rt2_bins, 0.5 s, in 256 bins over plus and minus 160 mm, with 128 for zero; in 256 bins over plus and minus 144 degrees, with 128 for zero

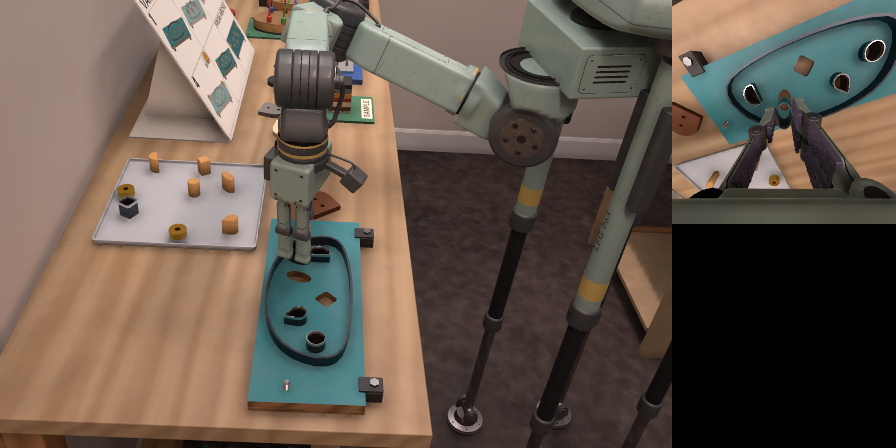R 627 190 81, 1 0 -100, 51 86 0, 20. Base. Camera 740 936 687, -17 -78 -60, -98 17 6

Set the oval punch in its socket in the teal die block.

0 128 128 117 128 128 128 229 128 128 128
